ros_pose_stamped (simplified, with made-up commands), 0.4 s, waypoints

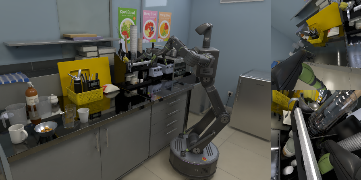R 691 -415 220, 7 -8 -99, 99 15 6, 66, tips 15 -9 124, 16 102 125, 6 43 73, -10 40 65, -22 40 57. L 427 227 391, 0 0 -100, -100 0 0, 96, tips 15 12 123, 21 -106 124, 4 -106 125, -13 -107 122, -28 -104 102. Base. Camera 371 1801 707, 15 -93 -33, -99 -17 2
right_pose: {position: {x: 0.6907, y: -0.4152, z: 0.2198}, orientation: {x: 0.652, y: 0.756, z: -0.008, w: 0.052}}
right_gripper: {position: 0.0663}
right_thumb: {thumb_x: 0.0150, thumb_y: -0.0086, thumb_z: 0.1241}
right_index: {index_x: 0.0155, index_y: 0.1019, index_z: 0.1250}
right_middle: {middle_x: 0.0062, middle_y: 0.0434, middle_z: 0.0730}
right_ring: {ring_x: -0.0102, ring_y: 0.0399, ring_z: 0.0649}
right_little: {little_x: -0.0222, little_y: 0.0401, little_z: 0.0570}
left_pose: {position: {x: 0.4268, y: 0.2265, z: 0.3906}, orientation: {x: 0.707, y: -0.708, z: 0.000, w: 0.001}}
left_gripper: {position: 0.0960}
left_thumb: {thumb_x: 0.0151, thumb_y: 0.0120, thumb_z: 0.1231}
left_index: {index_x: 0.0211, index_y: -0.1057, index_z: 0.1242}
left_middle: {middle_x: 0.0040, middle_y: -0.1062, middle_z: 0.1253}
left_ring: {ring_x: -0.0125, ring_y: -0.1069, ring_z: 0.1215}
left_little: {little_x: -0.0281, little_y: -0.1044, little_z: 0.1022}
base: {forward: 0.0000, left: 0.0000, turn_left: 0.000}

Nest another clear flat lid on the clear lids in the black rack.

right_pose: {position: {x: 0.6902, y: -0.4154, z: 0.2248}, orientation: {x: 0.652, y: 0.756, z: -0.008, w: 0.052}}
right_gripper: {position: 0.0661}
right_thumb: {thumb_x: 0.0152, thumb_y: -0.0085, thumb_z: 0.1245}
right_index: {index_x: 0.0154, index_y: 0.1019, index_z: 0.1245}
right_middle: {middle_x: 0.0062, middle_y: 0.0435, middle_z: 0.0742}
right_ring: {ring_x: -0.0102, ring_y: 0.0399, ring_z: 0.0658}
right_little: {little_x: -0.0212, little_y: 0.0401, little_z: 0.0588}
left_pose: {position: {x: 0.4267, y: 0.2265, z: 0.3906}, orientation: {x: 0.707, y: -0.708, z: 0.000, w: 0.001}}
base: {forward: 0.0000, left: 0.0001, turn_left: 0.000}
